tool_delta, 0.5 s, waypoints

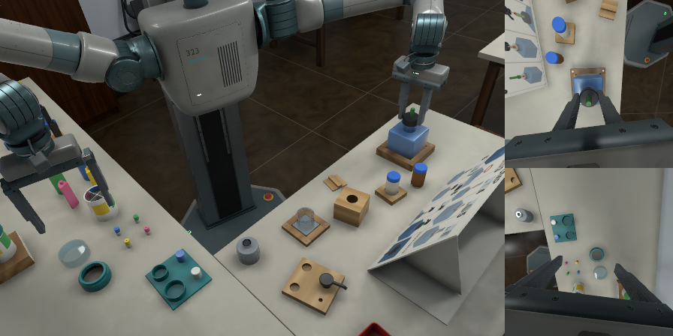R -430 574 544, 0 100 0, -90 0 -44, 128. L 376 699 934, 0 100 0, -75 0 67, 44. Base. Camera 833, -7 67 74, 99 11 0

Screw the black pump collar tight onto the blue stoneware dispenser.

R500500500500500500500 L501500505500501500490 B500500500
